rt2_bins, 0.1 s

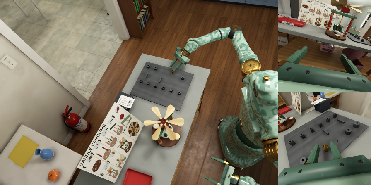R 577 -411 73, 70 46 -55, 55 -83 1, 35. L 432 288 17, 87 -47 -17, -47 -88 3, 110. Base. Camera 598 398 1263, 18 -46 -87, -98 1 -20

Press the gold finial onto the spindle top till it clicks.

0 129 129 124 126 128 128 174 128 128 128 128 128 128 0 128 128 128
